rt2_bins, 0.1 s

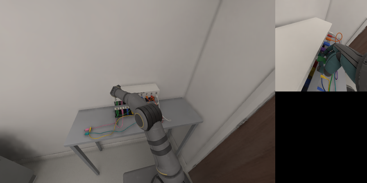R 609 68 1028, 46 -2 -89, -9 -100 -2, 2, tips 9 29 89, 15 51 92, 5 38 52. Base. Camera 21 141 1543, 79 -17 -59, -21 -98 0

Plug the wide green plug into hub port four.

0 128 128 128 128 128 128 255 128 128 128 128 128 128 128 128 128 128 128 128
